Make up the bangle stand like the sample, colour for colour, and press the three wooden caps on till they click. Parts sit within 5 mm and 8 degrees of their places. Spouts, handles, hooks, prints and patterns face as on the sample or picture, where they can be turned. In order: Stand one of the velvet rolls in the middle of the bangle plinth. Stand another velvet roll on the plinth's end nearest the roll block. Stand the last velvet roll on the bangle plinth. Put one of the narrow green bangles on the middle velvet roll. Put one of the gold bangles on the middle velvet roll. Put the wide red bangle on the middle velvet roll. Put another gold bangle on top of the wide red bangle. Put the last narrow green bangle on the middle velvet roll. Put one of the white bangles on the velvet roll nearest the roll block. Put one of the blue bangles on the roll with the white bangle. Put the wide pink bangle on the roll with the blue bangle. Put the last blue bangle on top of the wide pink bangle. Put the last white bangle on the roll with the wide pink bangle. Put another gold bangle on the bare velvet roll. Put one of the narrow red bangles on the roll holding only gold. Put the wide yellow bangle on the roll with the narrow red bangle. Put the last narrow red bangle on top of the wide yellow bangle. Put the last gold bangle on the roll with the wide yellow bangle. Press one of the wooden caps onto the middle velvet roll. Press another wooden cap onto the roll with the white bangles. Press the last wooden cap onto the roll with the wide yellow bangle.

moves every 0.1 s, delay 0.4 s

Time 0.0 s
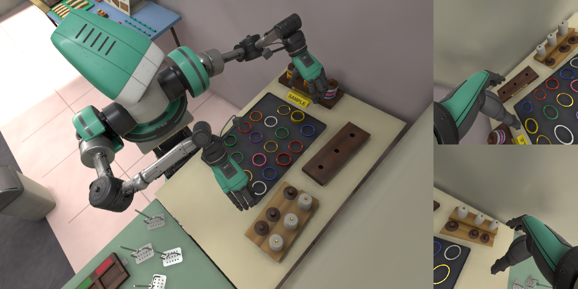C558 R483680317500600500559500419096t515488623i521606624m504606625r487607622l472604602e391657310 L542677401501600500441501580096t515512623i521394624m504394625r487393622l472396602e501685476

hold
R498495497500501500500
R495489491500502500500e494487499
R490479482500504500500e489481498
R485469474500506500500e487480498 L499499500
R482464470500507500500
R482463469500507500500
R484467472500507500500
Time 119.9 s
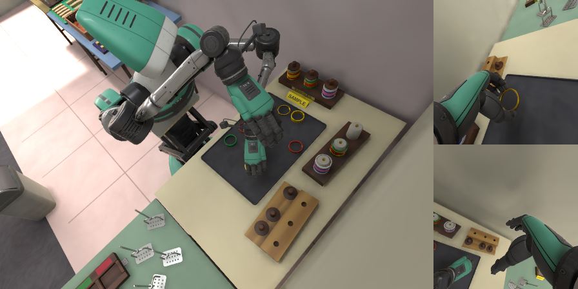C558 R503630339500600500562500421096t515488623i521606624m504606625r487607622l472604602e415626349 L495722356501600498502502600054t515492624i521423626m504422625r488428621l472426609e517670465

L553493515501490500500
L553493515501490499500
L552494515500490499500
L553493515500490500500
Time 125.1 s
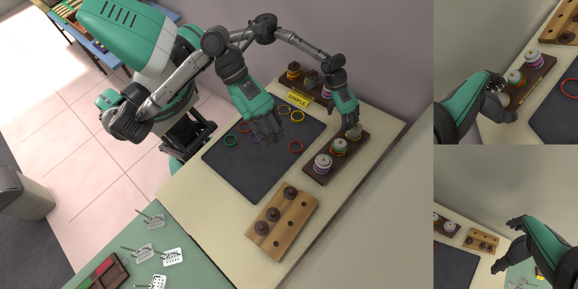C558 R503630339500600500562500421096t515488623i521606624m504606625r487607622l472604602e416627349 L569714392503600500468501595069t515496624i521411626m504411625r488410622l472409608e516670488

L447508515501516501500
L446508515501516501500
L446508515500516502500
L446507515500516502500e490497519
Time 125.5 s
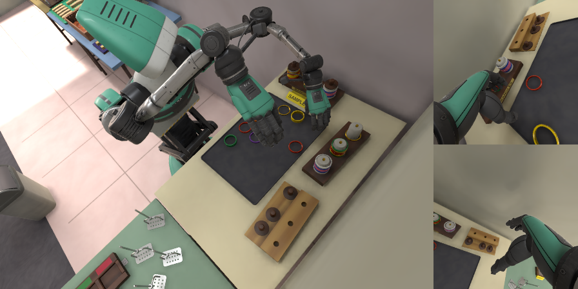C558 R503630339500600500562500421096t515488623i521606624m504606625r487607622l472604602e416626349 L547717398503600499491501600069t515496624i521411626m504411625r488410622l472409608e511671501

L447507515500517501500e491496516
L447507515500517501500
L447509515500516501500
L448510514500516501500
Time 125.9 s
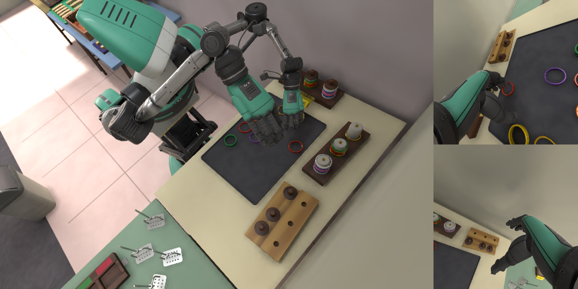C558 R503630339500600500562500421096t515488623i521606624m504606625r487607622l472604602e416626349 L525721403502600499513500599069t515496624i521411626m504411625r488410622l472409608e507671510

L451514514500516501500
L455518513501514501500
L466521509501511500500
L478522506500508500500
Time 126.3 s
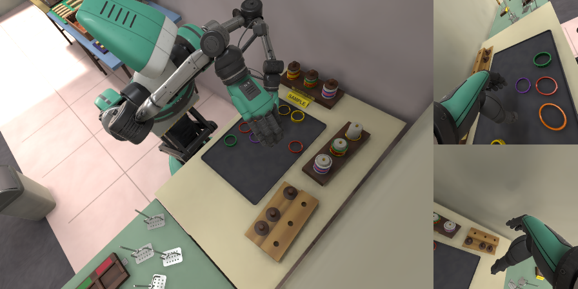C558 R503630339500600500562500421096t515488623i521606624m504606625r487607622l472604602e416626349 L500725410502600499539500592069t515496624i521411626m504411625r488410622l472409608e503670515

L490518503500505501500
L497512501500502501500
L500506500
hold
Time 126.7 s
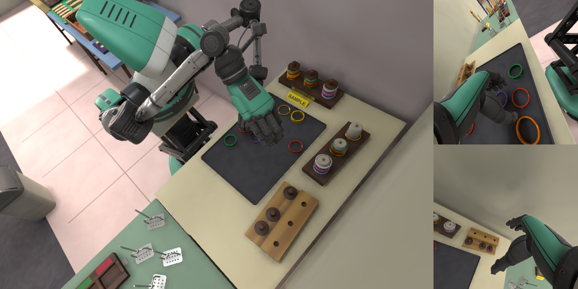C558 R503630339500600500562500421096t515488623i521606624m504606625r487607622l472604602e415626349 L486732413502600500553499585069t515496624i521411626m504411625r488410622l472409608e503672516

L500500500
hold
L500501500t500497500i500502500m500503500r500503500l500506501
L500508500t500495500i500504500m500505500r500505500l500508501
